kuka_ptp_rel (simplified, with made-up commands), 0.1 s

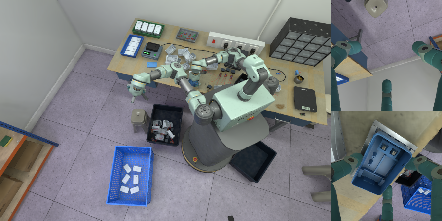R joints 74 10 -90 97 -143 109 90, 444 23 46, 3 -1 -100, -79 61 -3, 64, tips 0 -48 147, 31 20 146, -31 19 146. L joints 83 -4 68 113 -24 -132 -89, 425 521 246, 27 21 -94, -80 60 -9, 88, tips 0 52 147, 45 -26 147, -45 -26 147. Torso joints 356. Base. Camera -213 543 1275, 39 -15 -91, -41 -91 -2

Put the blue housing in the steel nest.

R: GRIP(64.1)
R: SET_thumb({thumb_x 0.0, thumb_y -4.1, thumb_z 0.0})
R: SET_index({index_x 0.9, index_y 2.1, index_z 0.0})
R: SET_middle({middle_x -1.0, middle_y 2.1, middle_z 0.0})
L: GRIP(88.8)
